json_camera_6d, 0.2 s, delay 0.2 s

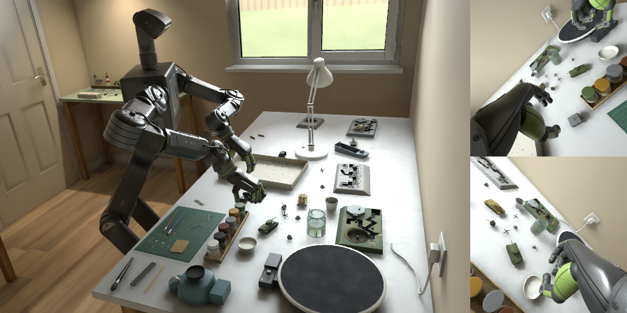R 48 159 1261, 6 91 41, 99 0 -15, 12, tips 18 28 107, 17 66 108, 6 44 74, -10 40 66, -21 38 59. L 24 54 1502, 7 91 42, -89 -13 45, 48, tips 15 -15 124, 24 -78 125, 7 -78 125, -10 -40 66, -21 -39 60. Base. Camera 1567, -7 -91 -41
{"right": {"position": [0.048, 0.159, 1.261], "rotation": [0.140, -0.412, 0.900, 0.988, 0.001, -0.153], "gripper": 0.012, "thumb": [0.018, 0.028, 0.107], "index": [0.017, 0.066, 0.108], "middle": [0.006, 0.044, 0.074], "ring": [-0.010, 0.040, 0.066], "little": [-0.021, 0.038, 0.059]}, "left": {"position": [0.024, 0.054, 1.502], "rotation": [-0.458, 0.402, -0.793, -0.886, -0.131, 0.445], "gripper": 0.048, "thumb": [0.015, -0.015, 0.124], "index": [0.024, -0.078, 0.125], "middle": [0.007, -0.078, 0.125], "ring": [-0.010, -0.040, 0.066], "little": [-0.021, -0.039, 0.060]}, "base": [0.000, 0.000, 0.000]}

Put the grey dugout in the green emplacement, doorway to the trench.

{"right": {"position": [0.048, 0.158, 1.261], "rotation": [0.139, -0.412, 0.901, 0.988, 0.000, -0.153], "gripper": 0.012, "thumb": [0.018, 0.028, 0.107], "index": [0.017, 0.066, 0.108], "middle": [0.006, 0.044, 0.074], "ring": [-0.010, 0.040, 0.065], "little": [-0.021, 0.038, 0.059]}, "left": {"position": [0.024, 0.105, 1.518], "rotation": [-0.466, 0.402, -0.788, -0.882, -0.137, 0.451], "gripper": 0.048, "thumb": [0.015, -0.015, 0.124], "index": [0.024, -0.078, 0.126], "middle": [0.007, -0.078, 0.125], "ring": [-0.010, -0.040, 0.066], "little": [-0.021, -0.039, 0.060]}, "base": [0.000, 0.000, 0.000]}
